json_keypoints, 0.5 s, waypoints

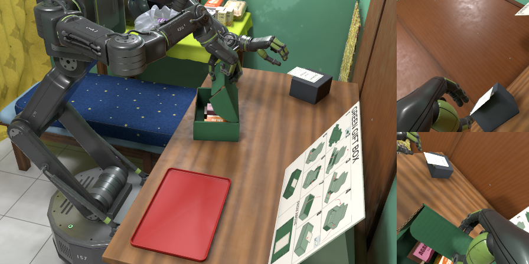R 510 -46 971, -7 -3 -100, 97 22 -7, 41, tips 15 18 124, 23 74 125, 6 74 125, -10 41 61, -21 40 56. L 664 303 901, 82 -10 -56, -53 24 -82, 24, tips 15 -27 124, 24 -67 125, 6 -67 125, -10 -41 66, -21 -39 60. Base. Camera 762 -1261 1615, -21 79 -57, 96 27 2
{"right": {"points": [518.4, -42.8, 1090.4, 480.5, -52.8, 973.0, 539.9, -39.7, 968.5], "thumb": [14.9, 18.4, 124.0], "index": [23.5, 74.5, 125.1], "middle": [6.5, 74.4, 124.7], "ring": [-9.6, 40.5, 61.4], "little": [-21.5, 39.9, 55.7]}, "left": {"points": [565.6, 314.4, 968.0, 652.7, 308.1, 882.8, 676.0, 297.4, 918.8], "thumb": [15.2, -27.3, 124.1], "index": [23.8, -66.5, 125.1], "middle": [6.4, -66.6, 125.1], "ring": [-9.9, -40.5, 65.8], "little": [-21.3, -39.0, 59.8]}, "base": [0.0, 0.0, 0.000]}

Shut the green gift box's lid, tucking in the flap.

{"right": {"points": [444.4, -58.6, 1053.1, 457.4, -57.5, 931.7, 499.3, -48.0, 944.5], "thumb": [14.7, 21.6, 124.4], "index": [23.6, 72.1, 125.3], "middle": [6.5, 72.7, 124.8], "ring": [-9.6, 41.4, 59.8], "little": [-21.5, 40.9, 53.9]}, "left": {"points": [565.8, 314.4, 968.1, 652.8, 308.2, 882.8, 676.2, 297.4, 919.0], "thumb": [15.4, -27.7, 124.2], "index": [23.7, -65.9, 125.9], "middle": [6.4, -66.1, 125.9], "little": [-20.6, -39.1, 59.9]}, "base": [-0.1, 0.0, 0.000]}
